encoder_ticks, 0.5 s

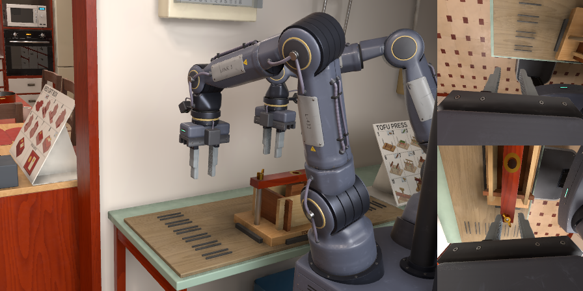R joints -54 41 -14 77 -6 76 124, 407 93 1054, 0 -1 -100, -98 -18 0, 31. L joints -3 -2 -15 107 -21 72 -7, 344 353 1047, 1 0 -100, -1 -100 0, 37. Torso joints 500. Base. Camera -591 919 1402, 81 -53 -25, -53 -84 5
1434,2514,1893,2929,1979,2918,3463,31,2018,2023,1877,3264,1806,2863,1971,37,500,0,0,2048

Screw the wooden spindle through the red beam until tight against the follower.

1503,2308,1842,3176,1921,2845,3357,31,1890,2172,1998,3218,1819,2852,2236,37,500,0,0,2048
